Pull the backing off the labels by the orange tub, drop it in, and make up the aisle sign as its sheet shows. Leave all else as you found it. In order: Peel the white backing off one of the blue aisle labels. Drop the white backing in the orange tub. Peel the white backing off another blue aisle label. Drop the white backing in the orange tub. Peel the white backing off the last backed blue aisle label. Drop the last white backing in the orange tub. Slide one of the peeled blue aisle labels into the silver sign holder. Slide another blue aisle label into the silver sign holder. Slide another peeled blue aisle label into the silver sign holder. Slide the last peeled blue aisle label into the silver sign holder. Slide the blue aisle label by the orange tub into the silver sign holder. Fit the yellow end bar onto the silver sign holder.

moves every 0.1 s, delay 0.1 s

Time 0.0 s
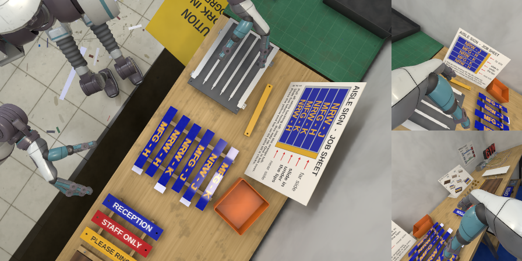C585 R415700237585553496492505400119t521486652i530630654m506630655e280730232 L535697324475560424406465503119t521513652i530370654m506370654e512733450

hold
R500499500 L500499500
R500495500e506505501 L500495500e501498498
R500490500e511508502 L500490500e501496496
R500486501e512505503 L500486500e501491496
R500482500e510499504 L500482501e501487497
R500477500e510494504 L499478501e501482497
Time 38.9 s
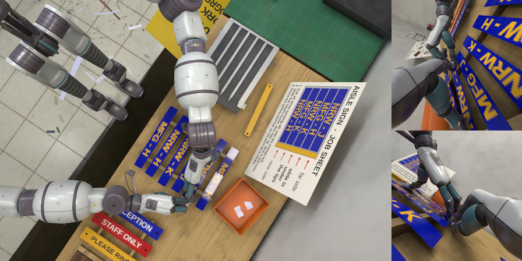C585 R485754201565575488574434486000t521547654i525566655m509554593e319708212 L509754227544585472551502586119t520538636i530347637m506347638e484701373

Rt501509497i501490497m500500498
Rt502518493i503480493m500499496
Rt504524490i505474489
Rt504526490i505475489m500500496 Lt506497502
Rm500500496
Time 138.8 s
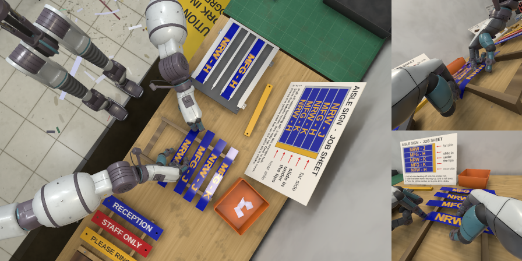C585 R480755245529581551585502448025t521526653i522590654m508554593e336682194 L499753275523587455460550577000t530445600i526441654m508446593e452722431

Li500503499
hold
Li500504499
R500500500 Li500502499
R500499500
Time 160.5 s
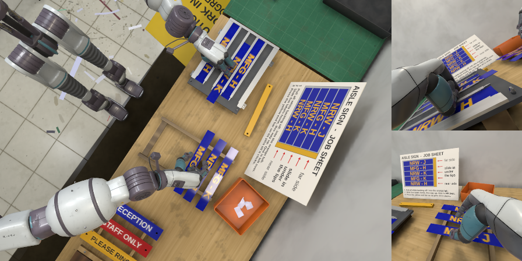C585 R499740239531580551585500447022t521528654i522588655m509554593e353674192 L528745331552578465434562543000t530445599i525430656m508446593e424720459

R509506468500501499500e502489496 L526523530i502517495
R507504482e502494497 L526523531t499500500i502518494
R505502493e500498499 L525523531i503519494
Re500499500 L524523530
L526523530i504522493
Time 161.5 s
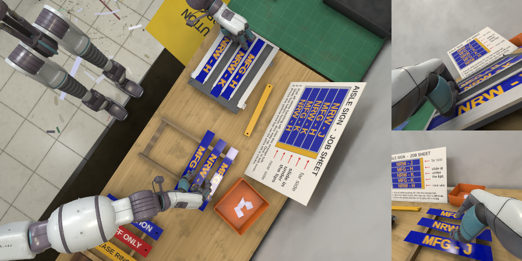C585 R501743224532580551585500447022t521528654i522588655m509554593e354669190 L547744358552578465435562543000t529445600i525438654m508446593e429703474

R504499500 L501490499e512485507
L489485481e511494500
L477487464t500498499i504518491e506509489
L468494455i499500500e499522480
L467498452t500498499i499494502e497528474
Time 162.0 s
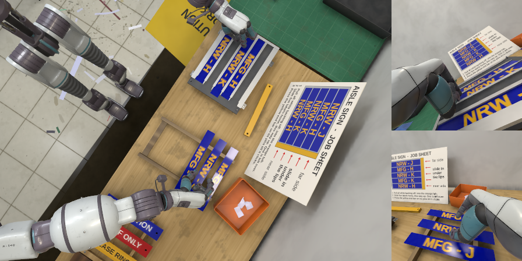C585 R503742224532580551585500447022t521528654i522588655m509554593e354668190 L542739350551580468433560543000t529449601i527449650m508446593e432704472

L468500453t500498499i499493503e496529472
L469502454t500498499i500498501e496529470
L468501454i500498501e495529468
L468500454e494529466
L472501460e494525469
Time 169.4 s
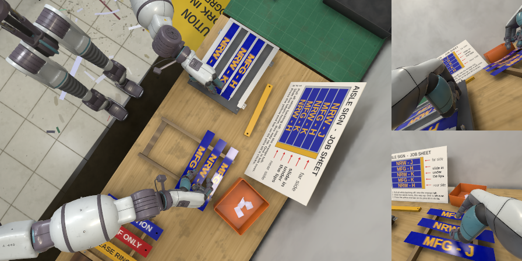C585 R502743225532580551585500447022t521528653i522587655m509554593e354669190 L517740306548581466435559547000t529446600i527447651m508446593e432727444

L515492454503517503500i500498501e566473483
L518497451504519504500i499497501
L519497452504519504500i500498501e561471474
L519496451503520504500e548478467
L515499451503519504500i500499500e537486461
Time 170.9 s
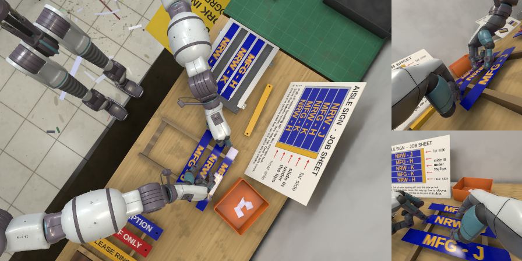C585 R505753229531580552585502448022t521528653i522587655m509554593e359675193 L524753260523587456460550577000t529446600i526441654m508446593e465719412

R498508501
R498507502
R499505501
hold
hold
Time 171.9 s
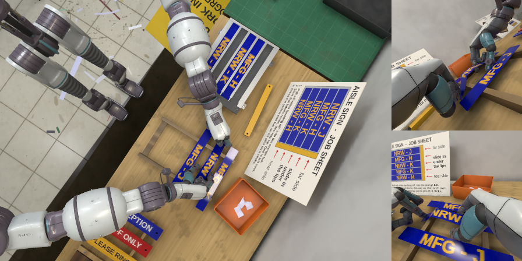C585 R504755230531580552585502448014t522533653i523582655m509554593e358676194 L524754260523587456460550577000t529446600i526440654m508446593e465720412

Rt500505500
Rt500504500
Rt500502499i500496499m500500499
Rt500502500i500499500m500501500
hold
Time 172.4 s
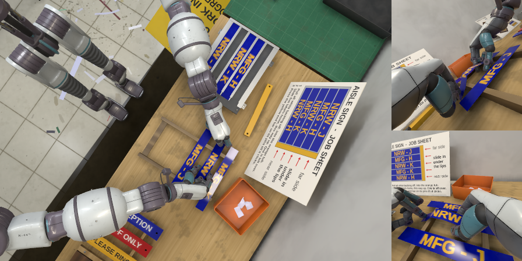C585 R504755230531580552585502448007t522538653i524576655m509554592e358676194 L524753260523587456460550577000t529446600i526440654m508446593e465719412

Ri500501500m500500501
hold
hold
hold
hold
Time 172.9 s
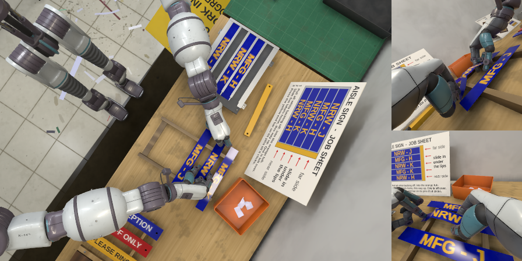C585 R504755230531580552585502448006t522539654i524577655m509554593e358676194 L524753260523587456460550577000t529446600i526440654m508446593e465719412

R501499500
hold
hold
R500500500
hold
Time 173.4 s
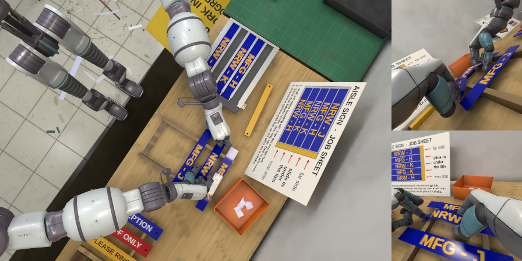C585 R505755230531580552585502448006t522539654i524577655m509554593e359676194 L524754260523587456460550577000t529446600i526440654m508446593e465719412

L500500500
L502495502
L504488504
L506481507
R500499500 L507476511
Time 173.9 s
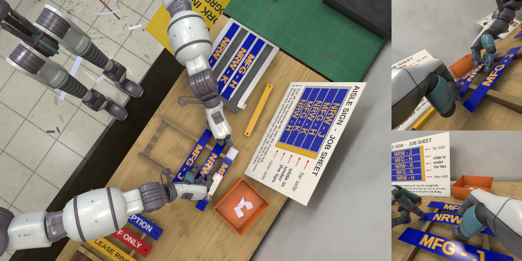C585 R505754229531580552585502448006t522539654i524577655m509554593e359676194 L525749261523587456460550577000t529446600i526440654m508446593e466718414

R500494500 L511471518
R500487501 L514467524500499500500
R501478502 L515472533499495499500
R501471504e499485494 L513481540498490499500
R503461507 L510492544497486498500
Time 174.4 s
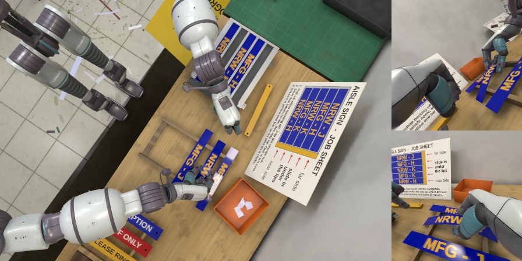C585 R505748230531580552585502447006t522539654i524577655m509554593e358674193 L531736273526586456457551574000t529446600i526440654m508446593e470712422

R506452510 L510496545497483497500
R507450513 L508501545497482497500
R509449515e507480494 L509502544497482497500
R511455523499500500500e512484497 L509501544497482497500
R512464534499500499500e516493502 L509502542497482497500
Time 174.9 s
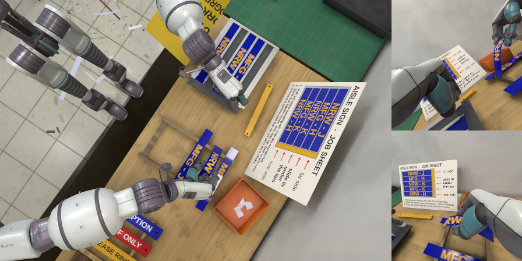C585 R509721237531580552585501447006t522539654i524577655m509554593e360664190 L536734299543582462438557554000t529446600i526440654m508446593e445725434

R513479544498500498500e520506507 L507502534498486497500
R515489549498500497500e524514511 L505501523499490498500
R515498553498500497500e527519515 L504501512500494499500
R515498553498500497500 L502501503
R515497552497501497500
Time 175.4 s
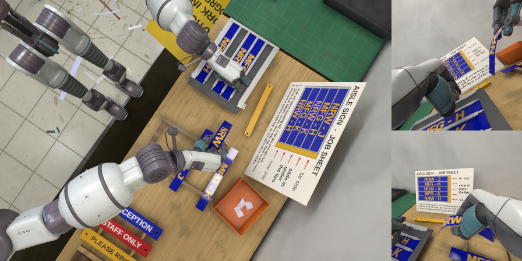C585 R516715262535580549585495447006t522539654i524577655m509554593e373670196 L539734310550580467432560543000t529446600i526440654m508446593e434731434

R513502550498501497500e528520520
R507515533
R500528512499500499500
R492536493
R488532484500500499500
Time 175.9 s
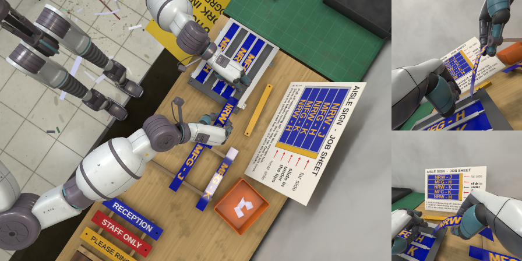C585 R518724276537581546584492447006t522539654i524577655m509554593e378680203 L539735310550580468432560543000t529446600i526440654m508446593e434731434

R487528480e479508496
R488528482e482506496
R491526486
R493526489
R495520492
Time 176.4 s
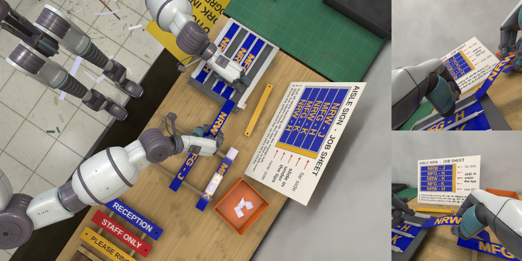C585 R513738267538580547584491447006t522539654i524577655m509554593e369685201 L539735310550580468432560543000t529446600i526440654m508446593e434731434

R496516494
R498510497
hold
hold
R500500500
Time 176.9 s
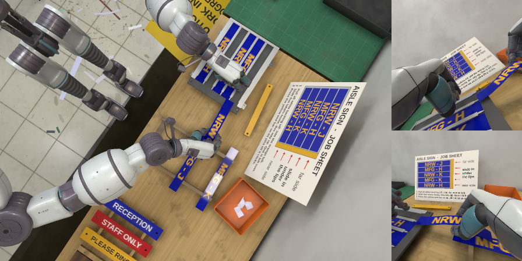C585 R512742266538580547584491447006t522539654i524577655m509554593e368686202 L539734310550580468432560543000t529446600i526440654m508446593e434731434

hold
hold
hold
R500500497500501500500
R500500494500502500500
R500500493500503500500
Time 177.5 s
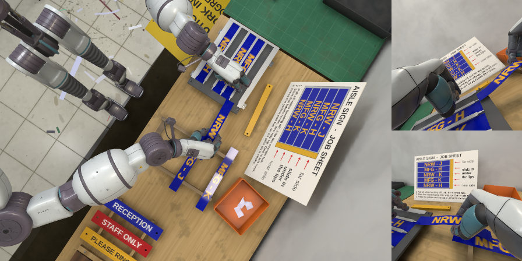C585 R512742264538580546583491446006t522539654i524577655m509554593e367687202 L539735310550580468432560543000t529446600i526440654m508446593e434731434

R500500493500503500500
hold
R500500498500501500500
R500500500
hold
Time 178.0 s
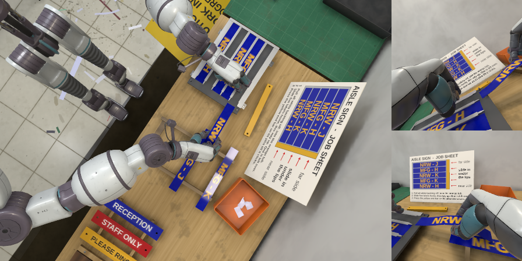C585 R512742262540580545582491443006t522539654i524577655m509554593e366687202 L539735310550580468432560543000t529446600i526440654m508446593e434731434

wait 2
R500501502500501500500 L497500495
R500502505500502500500 L493501488
R502503508e505504504 L487503478500500499500
R505503508 L484505473
R506504508 L486510477
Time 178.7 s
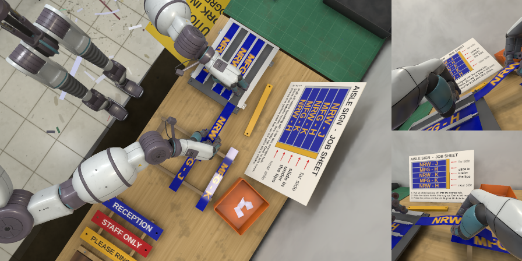C585 R513743265540580544581491442006t522539654i524577655m509554593e368689204 L535735304551580468433560543000t529446600i526440654m508446593e431735426

R505504507 L491516485
L495517493e491505493
R501500502t500499500i500501500 L498515497e493503497
Rt499495500i499505500 L499513499e494502499
Rt499494500i499506500 L500514500e494502499
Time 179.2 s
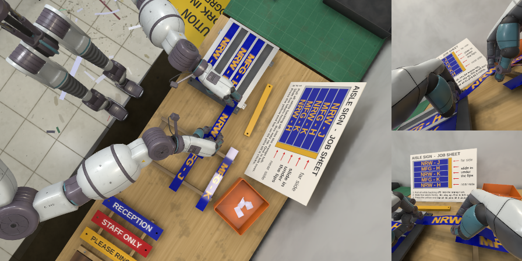C585 R515744267541580544581491442007t522538654i524578655m509554593e369690205 L532742298551580468433560543000t529446600i526440654m508446593e426738422

L500510500e496502500
R500500499 L500508501
R497500495501499501500 L501508500
R495498489502498502500
R492497483502497504500 Li500502499
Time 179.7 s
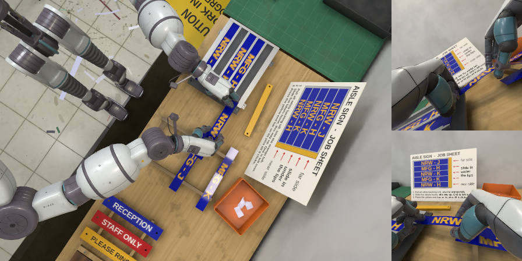C585 R513744266540580545581492442015t521533654i523583655m509554593e368689204 L531745298551579467433561543000t529446600i526439654m508446593e425738422

R491497482503497504500
R491496483503497504500e494477486
R493497486502497503500e495479488 L502508501i500501500
R497497491501498502500 L503509503
L505511506
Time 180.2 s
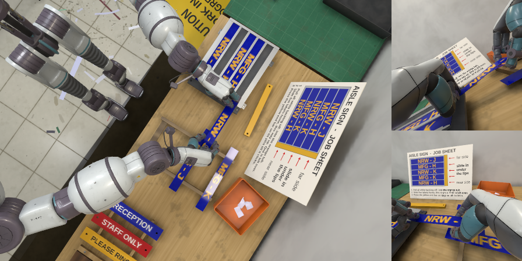C585 R508742258533580550584499446015t521533654i523583655m509554593e365680198 L532745298551579467433561543000t529446600i526439654m508446593e425738422

R502500502 L508512509i501503499
R505499506 L511514512
R508500509 L513516514i501505498
R509501509 L514517516
R509500509 L515518518i500506498
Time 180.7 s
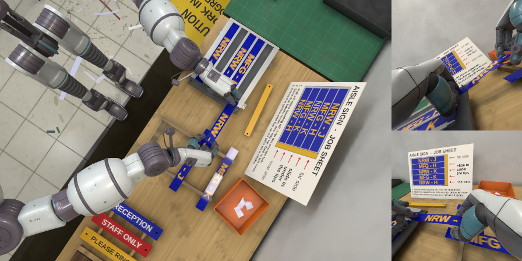C585 R509743260532580550584500446015t521533654i523583655m509554593e368681199 L534745302552579466434562543000t529446600i526436655m508446593e426736426

R509500509 L516518519
R509499510 L517518520i500507498
R510499509 L515517518i501510497
R509499508 L515517518i502511496
R507500506 L514514517
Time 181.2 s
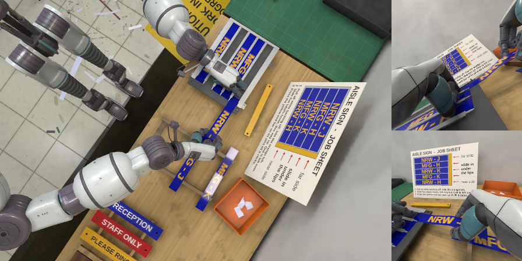C585 R512743265532580550584500446015t521533654i523583655m509554593e371682201 L539745309552578466434562542000t529446600i525433656m508446593e427734431

R505500503 L510501511e511492511
L504487502t501499500i502515495e514492507
L493481485i502515495e510499492
L483479471i502511495e502507479
Rt501502500 L479488469i500501500e497510476
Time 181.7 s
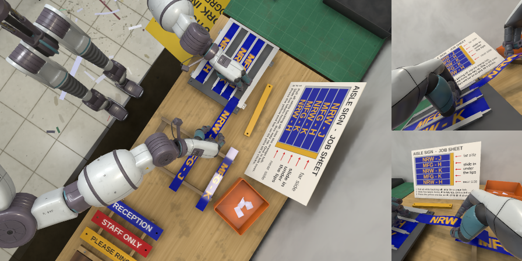C585 R515742267532580550584500446016t521532654i523583655m509554593e372683202 L540740310551579467433561543000t530445600i527446651m508446593e432732432

Rt501502499 L483496477i499497502
L491499488i499496502
Li500498501
Rt500501500
R500502501
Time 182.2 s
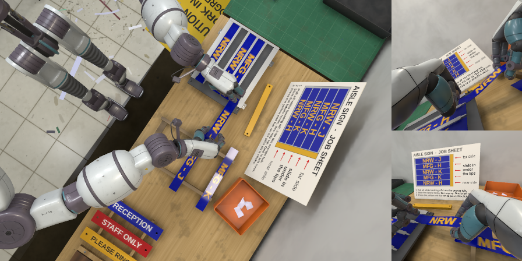C585 R514742266532580550584500446015t522533653i523583655m509554593e372683202 L534738302551580468433560543000t530446600i526440654m508446593e431735427

hold
hold
L500502500
R500503500 L500503500
hold
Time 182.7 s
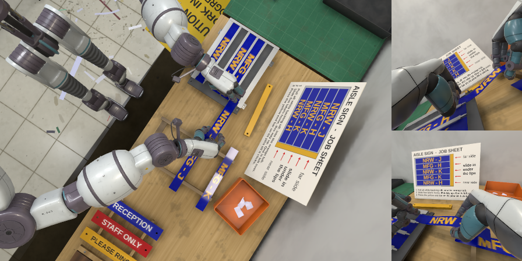C585 R514742266532580550584500446015t522533653i523583655m509554593e372683202 L534738302551580468433560543000t530446600i526440654m508446593e431735427

hold
hold
L496504494
L492508488
R499501500 L493516489
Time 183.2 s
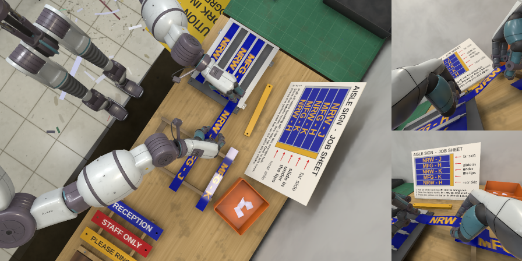C585 R514743267532580550584500446015t522533653i523583655m509554593e372683202 L533739300551580468433560543000t530446600i526440654m508446593e429736424

L498522496
R499500499 L502521504
R499500498 L506514509
Rt499500500e500496498 L509513513500499501500
R501502499t500499500 L511513515
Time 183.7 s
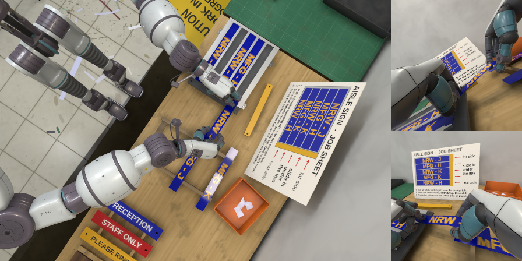C585 R513742266532580550584500446014t522534653i523583655m509554593e371683202 L533745300551579467433561543000t530445600i526437655m508446593e426737424

L512513515i500505498
L511514514i500506498
L512514515e507494513
L512514514e507494513
L512511513i501508497e507494510
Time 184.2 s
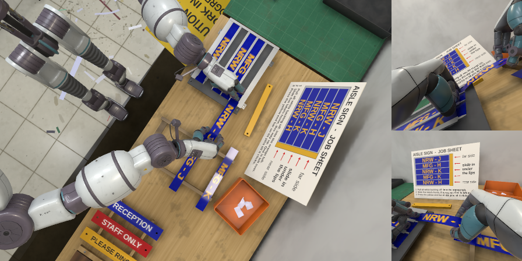C585 R513743266532580550584500446015t521533653i523583655m509554593e372683201 L537745306552579466434562542000t530445600i525435655m508446593e428734430

L511505511i501509497e507495508
L506492504i501509497e509495503
L498480494
L492478486i501507498
Rt500501500 L488487484t500499500i500501500
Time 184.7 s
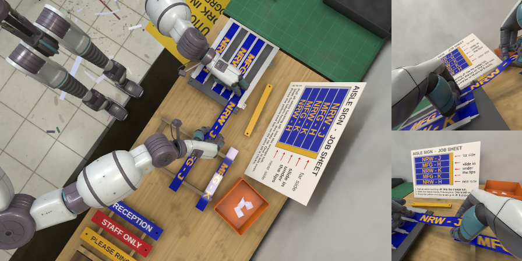C585 R514743266532580550584500446016t521533653i523583655m509554593e372682201 L539740308551579467433561542000t530446600i526442653m508446593e432733431

L491498489i500499500
hold
hold
L501501501i500499500
hold
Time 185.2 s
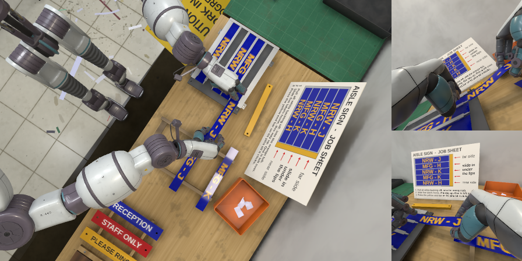C585 R514742266532580550584500446015t521533653i523583655m509554593e372682201 L536738304551580468432560542000t530446600i526441653m508446593e431734428

hold
hold
L500500500
hold
hold
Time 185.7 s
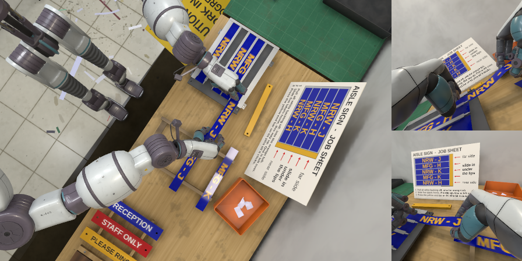C585 R514742266532580550584500446015t521533653i523583655m509554593e372682201 L536738304551580468432560542000t530446600i526441653m508446593e431734428

hold
hold
L496506495
L494513491501500500500
L495523493
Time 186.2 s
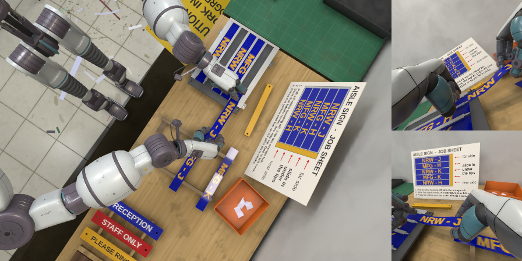C585 R514742266532580550584500446015t521533653i523583655m509554593e372682201 L535738303551580467432560542000t530446600i526441653m508446593e431734428

R500501500 L500528499
R502500504 L504527506
R505501507 L507524512
R508503509 L512524516
R511503510 L517523519i500504499
